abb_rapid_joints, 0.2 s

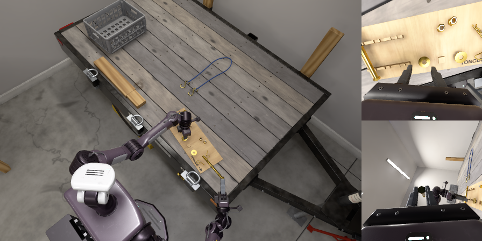R joints 12 53 -49 87 39 50 150, 546 -209 985, 58 67 46, 40 26 -88, 18. L joints 45 -1 2 48 -43 -93 17, 643 176 810, 0 0 -100, -42 -91 0, 49. Torso joints 720. Base. Camera 117 -278 2246, 35 33 -88, 73 -68 4
T_ROB_R: MoveAbsJ [12.4,52.8,-48.9,87.0,38.9,49.7,150.3], vmax, fine, tool0;
T_ROB_R: g_MoveTo 18.4;
T_ROB_L: MoveAbsJ [45.1,-0.8,2.2,47.6,-42.6,-93.0,16.6], vmax, fine, tool0;
T_ROB_L: g_MoveTo 49.2;
Set_torso [720.3];
Set_base [0.0,0.0,0.0];

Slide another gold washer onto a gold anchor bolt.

T_ROB_R: MoveAbsJ [12.3,52.6,-48.8,86.9,39.0,49.7,150.5], vmax, fine, tool0;
T_ROB_R: g_MoveTo 0.5;
T_ROB_L: MoveAbsJ [45.1,0.0,-1.4,44.2,-40.3,-88.5,16.3], vmax, fine, tool0;
Set_base [0.0,0.2,0.0];
